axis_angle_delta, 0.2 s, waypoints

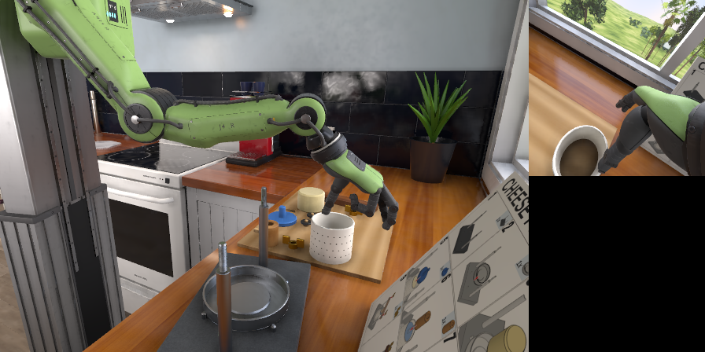R 662 -105 125, -1 20 -98, 98 -17 -5, 96, tips 15 -10 124, 24 104 125, 6 104 126, -10 40 66. Base. Camera 587 -691 373, -17 94 -29, 98 18 1

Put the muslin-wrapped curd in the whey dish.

position: 1.4 1.8 0.2; rotation: 0.18 -0.76 0.62 3.2; thumb: 0.0 0.0 0.0; index: 0.0 0.0 0.0; middle: 0.0 0.0 0.0; ring: 0.0 0.0 -0.1
